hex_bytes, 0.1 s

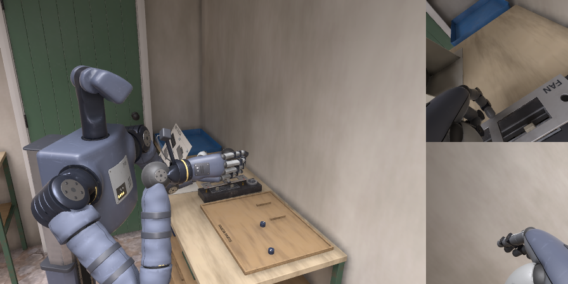R 29 362 877, 37 14 92, 93 -11 -36, 96, tips 15 -12 123, 21 106 124, 4 106 125, -13 107 122, -28 104 102. L 69 795 1552, 10 99 4, 39 0 -92, 32, tips 16 -15 112, 16 -79 113, 6 -45 63, -10 -42 56, -22 -42 51. Base. Camera 871, 0 35 94, 100 0 0

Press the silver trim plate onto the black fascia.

8008008008008008000008008008008008008008008008008008008008008008007FD80A83E80A7E7801D30800800800800800800800800800800800800800800800800800800
